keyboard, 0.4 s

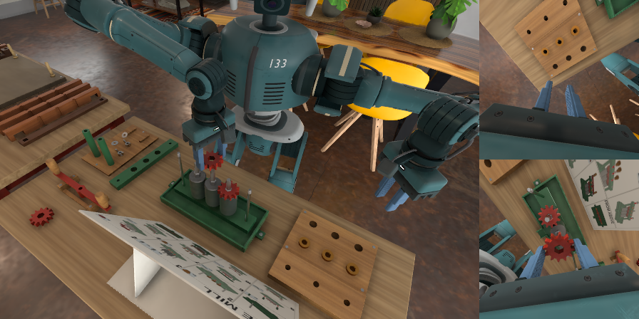R -48 452 441, 0 100 0, -73 0 -69, 56. L 338 446 330, -1 100 -1, -22 1 98, 27. Base. Camera 1475, 3 72 70, 100 -5 0

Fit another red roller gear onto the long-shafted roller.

R> d1 f7 w2 x10
